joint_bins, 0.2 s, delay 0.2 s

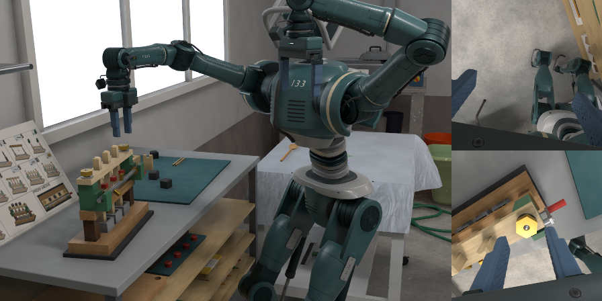R joints 114 18 -113 55 -62 92 90, 588 -160 268, -1 1 -100, -85 -53 0, 42. L joints -6 124 45 109 -43 107 -137, 299 297 419, 0 0 -100, 0 -100 0, 110. Torso joints 406. Base. Camera 1076 1310 613, -48 -84 -26, -87 50 -2

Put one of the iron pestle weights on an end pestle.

128 129 128 129 128 128 128 96 128 129 128 128 129 128 129 255 128 125 125 122
